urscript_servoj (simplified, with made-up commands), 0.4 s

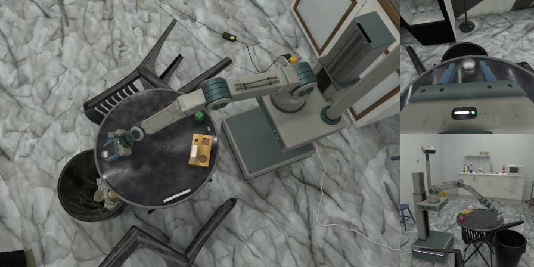R joints 2 68 -5 59 65 3 120, 899 -55 799, 78 -5 -62, -7 -100 -1, 58. Torso joints 462. Base. Camera 647 394 2058, -12 -29 -95, -93 36 1
servoj([0.0273, 1.1862, -0.0813, 1.0376, 1.1268, 0.0501, 2.0859])
rq_move(121)
set_torso([0.462])
set_base([0.000, 0.000, 0.0000])

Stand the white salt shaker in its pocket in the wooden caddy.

servoj([-0.0449, 1.3583, -0.2974, 0.8184, 1.1520, 0.1530, 2.2564])
set_base([0.000, 0.000, -0.0001])
